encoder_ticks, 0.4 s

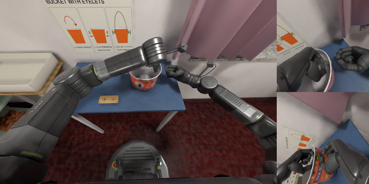R joints 38 58 -41 103 133 -19 33, 544 -158 114, 6 99 8, 95 -3 -32, 0, tips 18 36 107, 19 58 107, 6 43 74, -10 40 66, -21 39 60. L joints 85 3 -71 92 35 -95 86, 546 -106 116, 6 -20 -98, -99 -12 -3, 0, tips 17 -39 106, 19 -52 108, 7 -44 68, -10 -42 60, -21 -40 54. Torso joints 174. Base. Head -2 47. Camera 159 -5 490, 54 -2 -84, -3 -100 0
2485,2703,1577,3221,3565,1827,2429,0,18,36,107,19,58,107,6,43,74,-10,40,66,-21,39,60,3011,2086,1242,3100,2449,968,3032,0,17,-39,106,19,-52,108,7,-44,68,-10,-42,60,-21,-40,54,174,0,0,2048,2030,2584

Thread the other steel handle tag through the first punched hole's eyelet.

2503,2704,1549,3234,3547,1854,2454,0,18,36,106,19,58,107,6,43,73,-10,40,65,-21,39,59,3012,2072,1240,3088,2445,969,3033,0,18,-41,105,19,-50,107,7,-44,68,-10,-41,59,-21,-40,54,174,0,0,2048,2030,2583
